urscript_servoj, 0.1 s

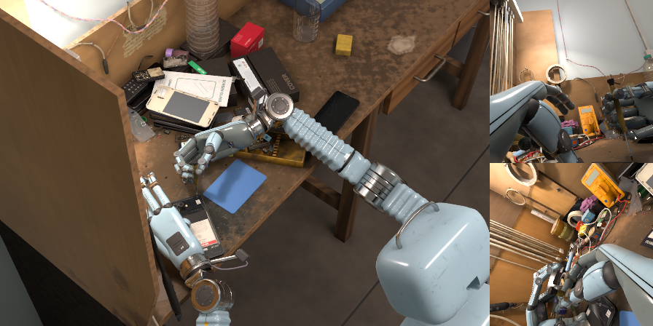R joints 91 37 -11 50 109 -72 44, 784 -2 860, -52 84 13, 79 53 -31, 4, tips 17 76 127, 24 94 124, 7 100 128, -11 108 123, -28 111 106. L joints 63 51 -22 109 0 -35 81, 791 80 822, 59 -54 -60, -73 -6 -68, 108, tips 15 -30 126, 25 -155 128, 6 -155 127, -9 -63 72, -21 -61 62. Torso joints 69. Camera 79 683 2145, 39 -47 -79, -77 -64 0
servoj([1.5847, 0.6372, -0.1846, 0.8756, 1.8991, -1.2629, 0.7697]) # right
rq_move(245) # right
set_thumb([0.017, 0.076, 0.127]) # right
set_index([0.024, 0.094, 0.124]) # right
set_middle([0.007, 0.100, 0.128]) # right
set_ring([-0.011, 0.108, 0.123]) # right
set_little([-0.028, 0.111, 0.106]) # right
servoj([1.1016, 0.8820, -0.3876, 1.9065, 0.0000, -0.6147, 1.4099]) # left
rq_move(0) # left
set_thumb([0.015, -0.030, 0.126]) # left
set_index([0.025, -0.155, 0.128]) # left
set_middle([0.006, -0.155, 0.127]) # left
set_ring([-0.009, -0.063, 0.072]) # left
set_little([-0.021, -0.061, 0.062]) # left
set_torso([0.069])

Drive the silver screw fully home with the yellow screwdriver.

servoj([1.5830, 0.6348, -0.1840, 0.8707, 1.8989, -1.2633, 0.7637]) # right
rq_move(255) # right
set_thumb([0.019, 0.083, 0.125]) # right
set_index([0.023, 0.086, 0.121]) # right
set_middle([0.008, 0.100, 0.127]) # right
servoj([1.0989, 0.8773, -0.3865, 1.9034, -0.0070, -0.6098, 1.4099]) # left
set_thumb([0.014, -0.029, 0.126]) # left
set_ring([-0.010, -0.063, 0.071]) # left
set_little([-0.020, -0.061, 0.062]) # left
